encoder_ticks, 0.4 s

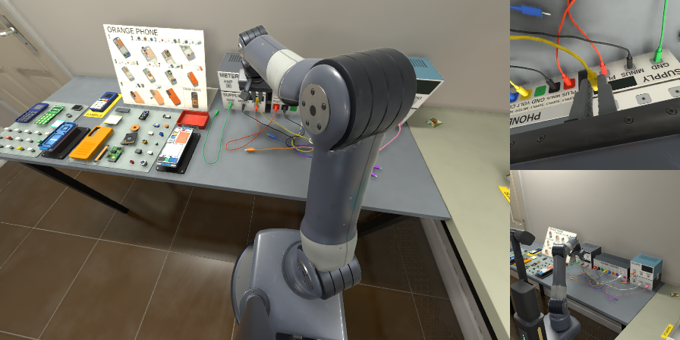R joints -28 31 65 -11 64 29, 583 230 956, 39 1 -92, -2 100 0, 10. Torso joints 343. Base. Camera 10 163 1355, 53 7 -84, 13 -99 0
1734,2398,2790,1920,2773,2383,10,343,0,0,2048

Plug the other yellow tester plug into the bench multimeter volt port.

1734,2466,2685,1916,2813,2396,0,343,0,0,2048
